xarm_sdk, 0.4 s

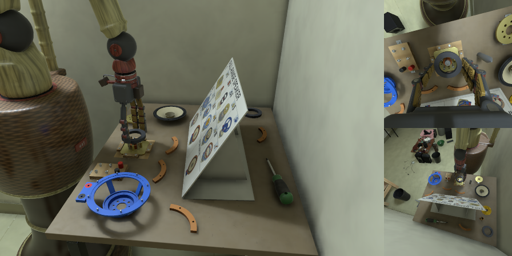R 395 34 67, 0 0 -100, -3 100 0, 77. Camera 828 -681 539, -26 83 -49, 95 30 -1
arm.set_servo_cartesian([394.9, 33.5, 67.0, 179.8, 0.1, -178.3])
arm.set_gripper_position(496)

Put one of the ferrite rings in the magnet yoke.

arm.set_servo_cartesian([396.0, 32.2, 67.5, 179.8, 0.2, -178.3])
arm.set_gripper_position(475)
